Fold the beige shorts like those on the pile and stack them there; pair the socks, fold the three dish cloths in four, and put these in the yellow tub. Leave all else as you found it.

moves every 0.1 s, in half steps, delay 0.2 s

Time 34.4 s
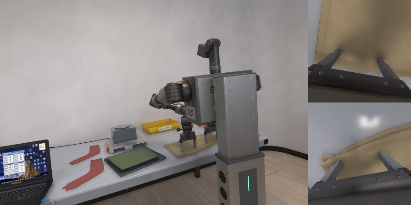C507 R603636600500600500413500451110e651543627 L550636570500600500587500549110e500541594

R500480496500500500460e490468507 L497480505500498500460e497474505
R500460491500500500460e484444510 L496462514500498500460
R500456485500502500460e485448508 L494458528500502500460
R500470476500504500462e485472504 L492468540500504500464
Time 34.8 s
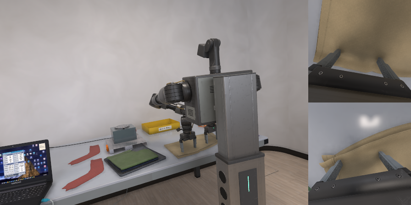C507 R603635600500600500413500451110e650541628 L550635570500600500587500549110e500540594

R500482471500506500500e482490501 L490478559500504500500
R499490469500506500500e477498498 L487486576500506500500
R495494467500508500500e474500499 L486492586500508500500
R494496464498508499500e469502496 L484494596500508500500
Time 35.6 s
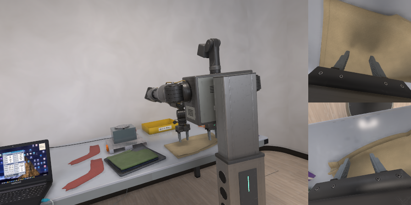C507 R602627589500600500409500458059e641533628 L545627597500600499590500543060e493527593

R480498473500508500500e458502491 L500498571502508501500
R472500476500508500500 L507498556500508500500
R449500476500506500500 L523500546500506500500
R424500474500506500500 L537502544500506500500
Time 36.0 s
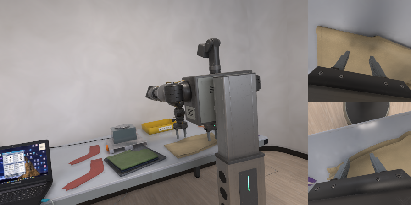C507 R599627582500600500407500463059e631532627 L544626614500600500593500538060e495526595

R406500470500506500500 L550504539503506499500
R403502471500508500500 L552504535503506499500
R421504476500506500500 L544508525502506501500
R447508486500506500500 L530512516500506500500
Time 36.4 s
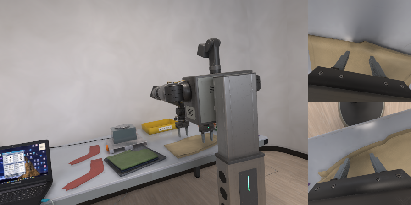C507 R586627577500600500406501467059e616533622 L550626623500600500594500534060e504526597

R474522494 L515524509500504500500
R492532498 L505534504
R500526500 L500528500
hold
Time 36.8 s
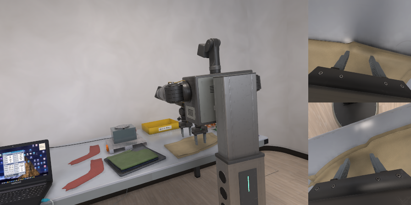C507 R573630574501600500404501471059e606537617 L557630627500600500595500530060e513530598

hold
hold
hold
R500504500 L500502500
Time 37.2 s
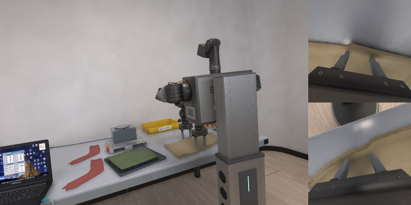C507 R573632574501600500404501471059e607538617 L557633627500600500595500530060e513531598

R499510502499500502500 L502510501
R501514503 L503516499
R500516504 L503518499502502501500
R500514504 L500514500
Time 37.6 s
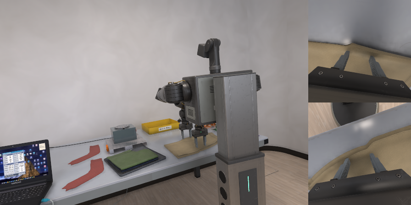C507 R573633574500600500404500471059e607539617 L557633627500600500595500530060e513532598

R499510502 L500510500
R500506500 L500506500
R501506498 L501506498
R500506500 L500508500
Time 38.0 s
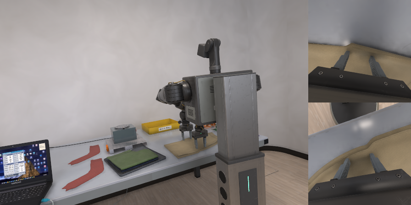C507 R573636575500600500404500471059e608541617 L557636627500600501596500529060e514534598

R500506500 L500508500
R500504500 L500506500
R500506500 L500506500
R500506500
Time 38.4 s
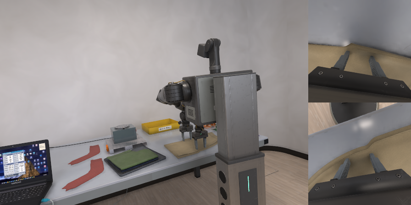C507 R573637575500600500404500471059e608542617 L557638627500600501596500529060e515535598

L500506500
hold
hold
R500504500500500500490 L500506500498500499490
R500504500500500500490 L500506500498500499490
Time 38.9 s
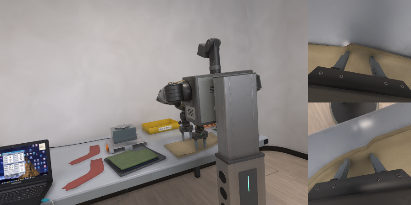C507 R573638574500600500404500471059e608542617 L557638627500600501596500529060e515535598

R500504500500500500490 L500506500500500500490
R500504500500500500490
R500504500500500500490
R500506500498500499490 L498506499500500500490
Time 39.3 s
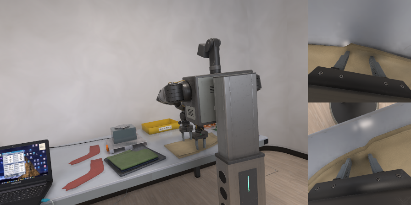C507 R573638574500600500404500471050e608542616 L557638627500600501596500529056e515535598

R502506501498500499490 L498506499498500499490
R502504501500500500490 L500506500498500499490
R500504500500500500490 L500506500500500500490
R500504500500500500490 L500506500500500500490
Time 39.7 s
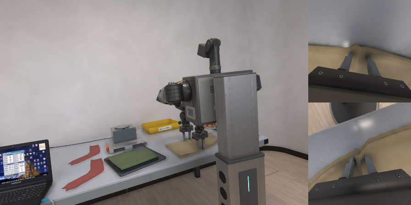C507 R573638574500600500404500471029e608542617 L557638627500600500596500529034e515535598

R499506502499500502490 L500506500500500500490
R499506502499500502490 L500508500500500500490
R500504500498500499493 L500506500500500500490
R502506501498500499494 L500506500498500499492
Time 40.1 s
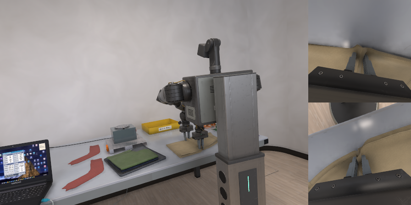C507 R573638575499600500404499471012e608542617 L557638627500600501596500529016e515535598

R502506501 L500508500498500499493
R502504501500500500500 L500506500500500500494
L500506500500500500494
R502506501 L500506500500500500494
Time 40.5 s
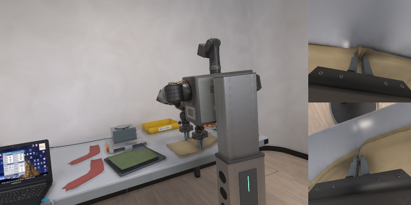C507 R573638575499600500404499471008e608542617 L557638627500600500596500530012e515535598

hold
L502508501
L499508502
hold
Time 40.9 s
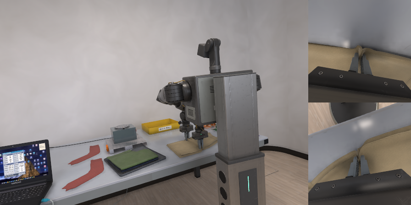C507 R573638574499600500404499471008e608542617 L557638627499600501596500530009e515535598

L499506502
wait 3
R502496501 L499496502
R501484503 L498486504
R500470504 L497472505
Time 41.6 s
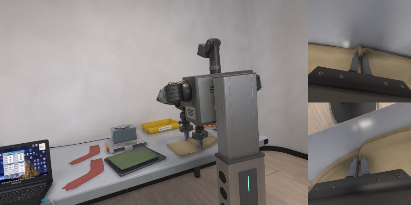C507 R573638575499600500404499471008e608542617 L557637627499600501596500530009e515535598

R500458504 L497460505499500497500
R501454503 L499452506
R498452504 L499452506
R498454504 L499454506
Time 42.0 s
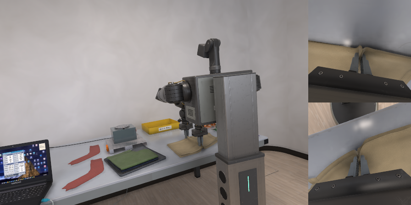C507 R573631575499600500404499471008e608538618 L557631628500600500596500530008e513532598

R500456504e495446502 L497456505
R499464502498500499500e490444498 L497464505
R500474500e490454498 L498474504
R500486500 L500486500
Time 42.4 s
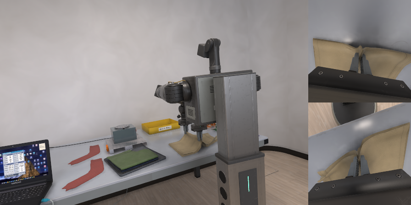C507 R573622577499600500404500471008e608529619 L557622629501600500596499530008e512525598

hold
R500498500 L499498502
hold
hold
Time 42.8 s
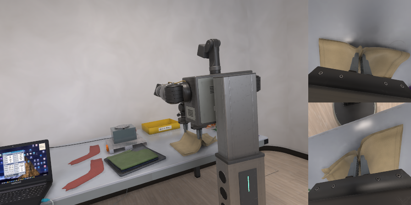C507 R573619577500600500404500471008e607523619 L557620629501600500596499529008e511523598

hold
R500486500 L501484503
R499468502 L500468504
R497450505 L498448508
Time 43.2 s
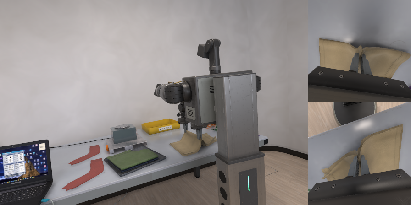C507 R573619576500600499404500471008e607523618 L556620629501600500596499529008e511523598

R499440506501498498500 L498438510
R498434508 L497432512
R498434510 L499432513499500502500
R497436512 L497432512e509446495
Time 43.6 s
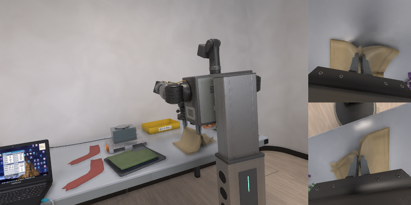C507 R573609578500600500405500470008e608516619 L556609631501600500596499530008e510517598

R498434514498498499500 L499432513500498500500e508438493
R501432516501492498500e517416488 L493430515501492498500e501434489
R503432517502488496500e516410481 L491430515502488496500e492444488
R508430521503484495500e522418481 L483426517502484496500
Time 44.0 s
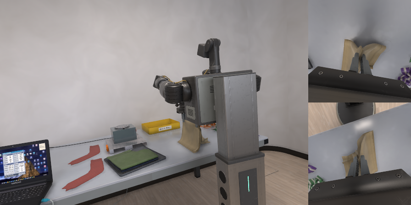C507 R572596581500600500405500469008e612504619 L556596633500600500595500531008e511506597

R511432523500484496500e532438488 L480430515502484496500
R514440526500484496500 L480438515502484496500e482456483
R515446529500484496500 L480446515503484495500e482456483
R517456530503480495500 L482456509504480495500e479466484
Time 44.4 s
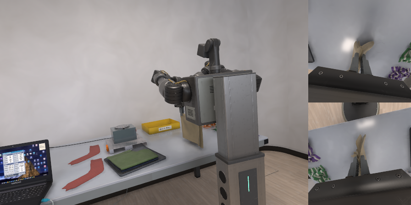C507 R574581586504600502409504458008e618485615 L552581637503600501591496542008e508494593

R519462531503476493500 L480460506504474495500e474476486
R520468533505472494500 L480466504505472494500
R523470537505472494500e525460485 L480470506505472494500
R526472539505472494500e525452479 L480472506504472495500
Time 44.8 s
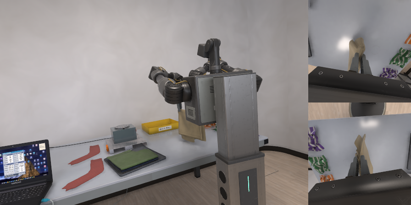C507 R578573592507600505418509444008e623478614 L548572638507600505583492556008e503489590

R526474539505472494500e523456480 L481474502504472495500
R526476539504472495500 L482476501505472494500
R524480540504472495500 L482480501505472494500
R521484541505470494500 L484484501504472495500
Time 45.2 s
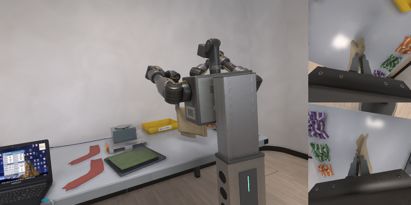C507 R582568599509599509429513431008e627472611 L545568639508599509572488569008e498488588

R518486542507470494500 L486486502506472496500
R516488542507472494500 L487488500506472496500
R516490542508472497500 L486490498508472497500
R513490543508472497500 L488490497508472497500
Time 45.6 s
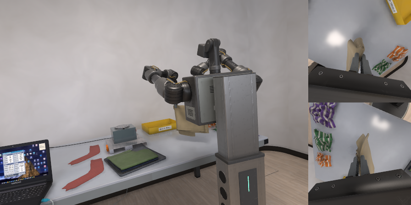C507 R586565608510598515445518419008e632468610 L541565639510598515556482581008e493487586

R512490545508472497500 L487490499509472495500
R509490546508472497500 L489490499509472495500e486486487
R509492546510472498500 L489492499508472497500e492476485
R509492546510472498500 L491492496508472497500e494480489
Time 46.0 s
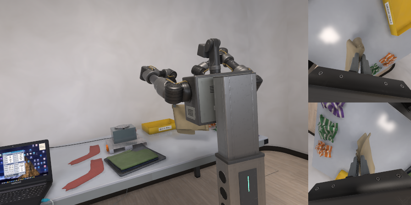C507 R589563617509597522462523410008e636467610 L539563639509597522539476589008e488487584

R509494548511472496500 L493492497510472498500
R506496549509474495500 L494496495508472497500
R502496547508474497500 L491496496508474497500
R501496540507478499500 L493498497505478498500
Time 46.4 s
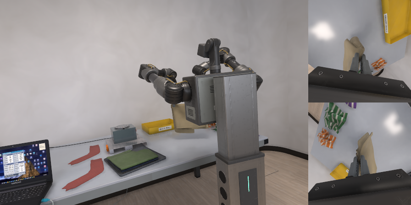C507 R590562627506595529481530407008e640467611 L537562639505595530521470593007e486484582

R501498527505484498500 L497498497505484498500
R502498514
L499498497
hold
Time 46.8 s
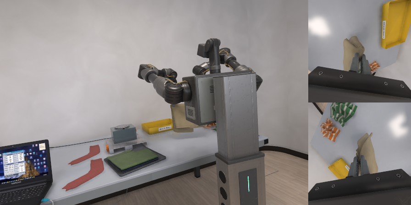C507 R590562634503594534494534406007e642468612 L536562638503594534507466594007e485484581

hold
hold
hold
L500498500500498500500
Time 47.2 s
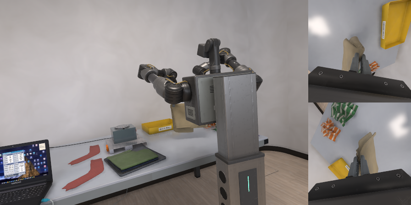C507 R590562634503594534494534406007e642468612 L536562638503594534507466594007e485484581

R499498497
R499498497500498500500
R501498498
hold
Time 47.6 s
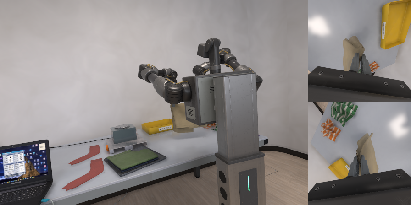C507 R590562634503594534494534406007e642468612 L536561638502594534506466594007e485484581

hold
hold
hold
hold
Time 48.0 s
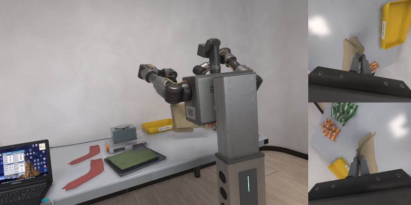C507 R591561634503594534495534406007e643468612 L536561638502594534506466594007e485484581

hold
hold
hold
hold
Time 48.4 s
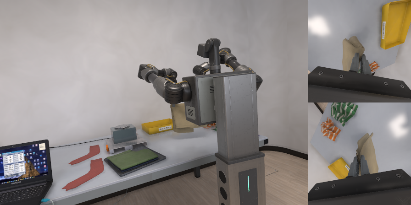C507 R590561634503594534495534406007e643468612 L536561638502594534506466594007e485484581

hold
hold
hold
hold
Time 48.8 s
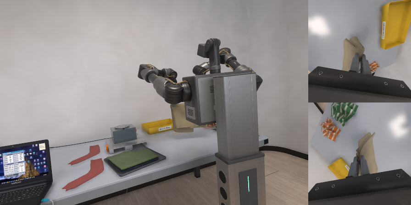C507 R590561634503594534495534406007e643468612 L536561638502594534506466594007e485484581

hold
hold
hold
hold
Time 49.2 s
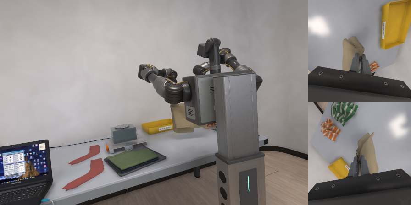C507 R590561634503594534495534406007e643468612 L536561638502594534506466594007e485484581

hold
hold
hold
hold
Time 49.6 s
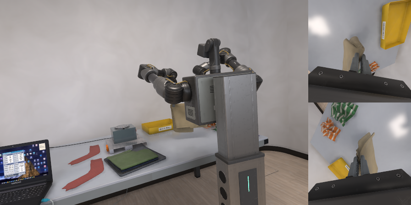C507 R590562634503594534495534406007e643468612 L536561638502594534506466594007e485484581

hold
hold
hold
hold
hold
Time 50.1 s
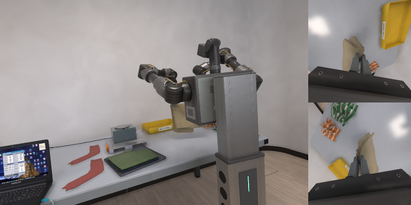C507 R590561634503594534495534406007e643468612 L536561638502594534506466594007e485484581

hold
hold
hold
hold
hold
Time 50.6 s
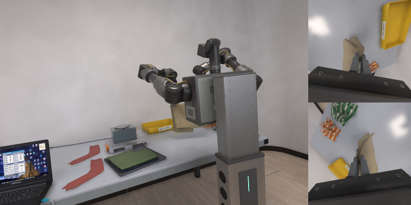C507 R590561634503594534495534406007e643468612 L536561638502594534506466594007e485484581

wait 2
B500500503
B500500510
B500500520
B500500529
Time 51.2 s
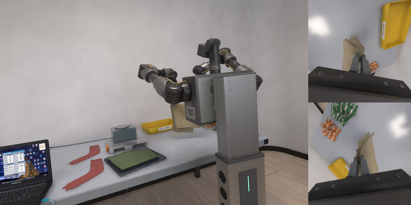C507 R590562634503594534495534406007e642468612 L536561638502594534506466594007e485484581

R495498497 B500500537
L495500496 B500500545
B500500553
B500500560
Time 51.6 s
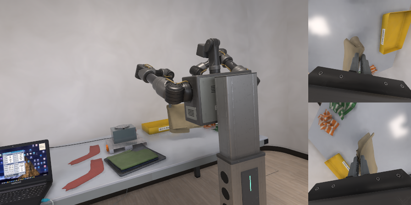C507 R580562634500594534502534406007e634468615 L526562633500594534499466594007e479484573

B500500566
L499498497 B500500572
R499498497 B500500576
R499498497 B500500581
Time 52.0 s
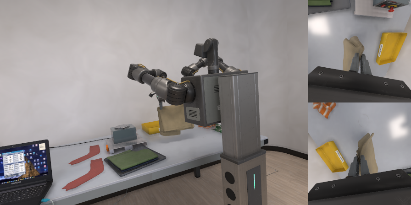C507 R558562630494594533518534408007e614468621 L504562620494594533483466592007e469484553

L499498497 B500500583
B500500584
B500500585
B500500586
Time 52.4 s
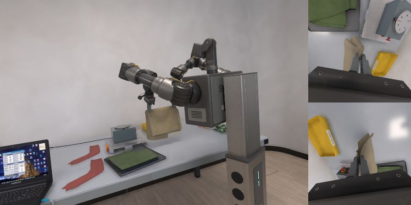C507 R526561616486594531541534415007e579468622 L477562593486594531460466585007e459484515

B500500587
B500500583
B500500581
B500500576
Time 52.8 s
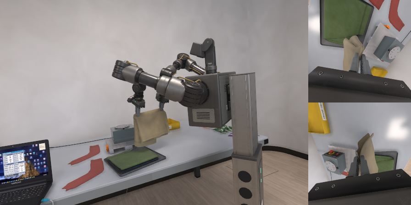C507 R500561597479594526561534428007e550468615 L458562562479594526440466572007e460484482

B500500572
B500500566
B500500561
L501498503 B500500554
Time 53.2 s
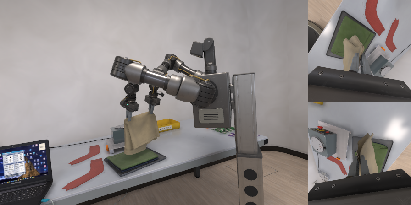C507 R484561577474594522573534441007e533468606 L449562535474594522427466559007e466484460

B500500546
B500500538
R503500503 B500500530
B500500520
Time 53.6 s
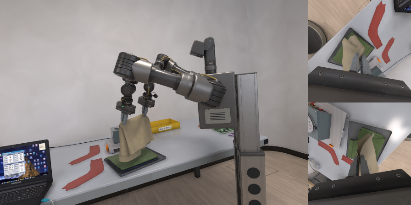C507 R473561559471594518582534453007e517468596 L446562512471594517419466547007e474484441

L501498503 B500500511
R502498505 L500498504 B504500504
B515500500
L499500502 B530500499
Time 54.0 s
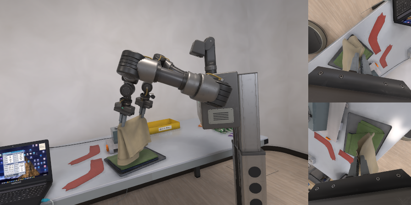C507 R470562551470594516585534459007e511468591 L445562502470594515416466542007e478484433

R491504500500500500500 B541500499
R487506500 B544500499
B536500499
B520500499
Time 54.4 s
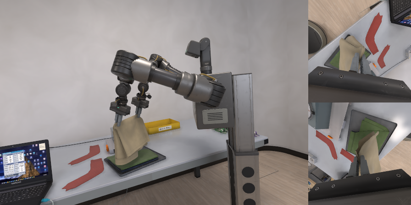C507 R461561553469594515584534459007e501468593 L436561504469594515416466542007e468484435

hold
hold
hold
hold
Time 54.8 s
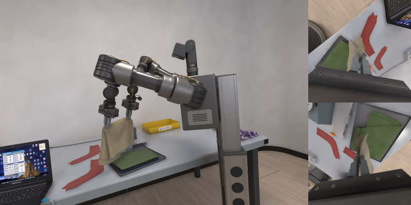C507 R447563556471594515585533458007e491468594 L422563507471594515415467542007e458484437

hold
hold
hold
hold
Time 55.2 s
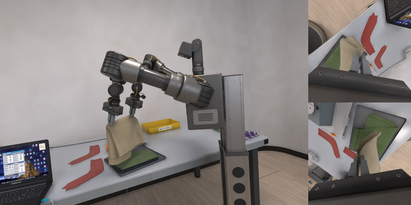C507 R453560554469594516584535459007e491468594 L428560506469594515416465542007e458484437

hold
hold
R500500500 L500500500
hold
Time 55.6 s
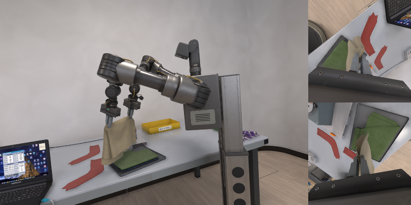C507 R450561555470594516584534459007e491468594 L425561506470594515416466542007e458484437

hold
hold
hold
hold
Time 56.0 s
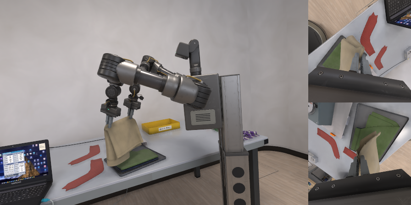C507 R450562555470594516584534459007e491468594 L425562506470594515416466542007e458484437

hold
hold
hold
hold
